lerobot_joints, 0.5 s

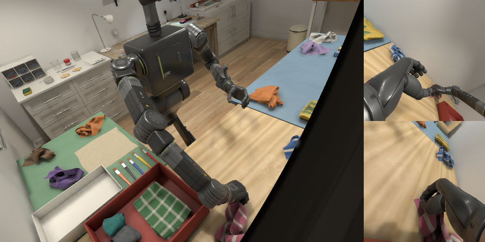R joints 76 21 -125 30 -15 61 77, 574 -210 814, 0 3 -100, 10 99 3, 0, tips 15 41 122, 20 55 124, 4 58 124, -13 54 122, -28 56 109. L joints -22 38 -18 133 142 12 -28, 356 117 1010, 45 -89 0, -89 -45 0, 45, tips 15 -17 124, 21 -77 126, 4 -77 126, -12 -77 122, -27 -79 109. Torso joints 356. Base. Camera 844 -559 1619, -63 44 -64, 67 72 -17
{"right_j1.pos": 76.4, "right_j2.pos": 21.0, "right_j3.pos": -124.8, "right_j4.pos": 29.7, "right_j5.pos": -14.9, "right_j6.pos": 60.7, "right_j7.pos": 77.1, "right_grip.pos": 0, "right_thumb_x.pos": 15.5, "right_thumb_y.pos": 41.2, "right_thumb_z.pos": 122.1, "right_index_x.pos": 20.3, "right_index_y.pos": 55.0, "right_index_z.pos": 124.2, "right_middle_x.pos": 4.2, "right_middle_y.pos": 57.6, "right_middle_z.pos": 124.0, "right_ring_x.pos": -12.8, "right_ring_y.pos": 54.1, "right_ring_z.pos": 121.9, "right_little_x.pos": -28.0, "right_little_y.pos": 56.2, "right_little_z.pos": 109.5, "left_j1.pos": -22.4, "left_j2.pos": 37.7, "left_j3.pos": -18.3, "left_j4.pos": 132.5, "left_j5.pos": 141.9, "left_j6.pos": 11.9, "left_j7.pos": -28.0, "left_grip.pos": 47, "left_thumb_x.pos": 14.6, "left_thumb_y.pos": -16.8, "left_thumb_z.pos": 124.3, "left_index_x.pos": 20.9, "left_index_y.pos": -76.9, "left_index_z.pos": 125.7, "left_middle_x.pos": 4.1, "left_middle_y.pos": -76.6, "left_middle_z.pos": 125.6, "left_ring_x.pos": -12.4, "left_ring_y.pos": -76.9, "left_ring_z.pos": 121.9, "left_little_x.pos": -27.3, "left_little_y.pos": -79.3, "left_little_z.pos": 109.5, "t1.pos": 355.5, "forward.pos": 0.0, "left.pos": 0.0, "turn_left.pos": 0.0}

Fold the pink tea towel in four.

{"right_j1.pos": 76.3, "right_j2.pos": 21.8, "right_j3.pos": -123.7, "right_j4.pos": 29.9, "right_j5.pos": -14.1, "right_j6.pos": 61.4, "right_j7.pos": 75.9, "right_grip.pos": 0, "right_thumb_x.pos": 17.7, "right_thumb_y.pos": 57.1, "right_thumb_z.pos": 115.3, "right_index_x.pos": 19.9, "right_index_y.pos": 44.0, "right_index_z.pos": 120.5, "right_middle_x.pos": 4.1, "right_middle_y.pos": 52.0, "right_middle_z.pos": 122.4, "right_ring_x.pos": -12.8, "right_ring_y.pos": 51.2, "right_ring_z.pos": 121.9, "right_little_x.pos": -27.1, "right_little_y.pos": 54.0, "right_little_z.pos": 109.5, "left_j1.pos": -22.4, "left_j2.pos": 37.7, "left_j3.pos": -18.3, "left_j4.pos": 132.5, "left_j5.pos": 141.9, "left_j6.pos": 11.9, "left_j7.pos": -28.0, "left_grip.pos": 47, "left_thumb_x.pos": 14.8, "left_thumb_y.pos": -17.0, "left_thumb_z.pos": 124.3, "left_index_x.pos": 20.9, "left_index_y.pos": -76.5, "left_index_z.pos": 125.7, "left_middle_x.pos": 4.1, "left_middle_y.pos": -76.3, "left_middle_z.pos": 125.5, "left_ring_x.pos": -12.4, "left_ring_y.pos": -77.1, "left_ring_z.pos": 122.0, "left_little_x.pos": -27.3, "left_little_y.pos": -79.4, "left_little_z.pos": 109.5, "t1.pos": 355.5, "forward.pos": 0.0, "left.pos": 0.0, "turn_left.pos": 0.0}
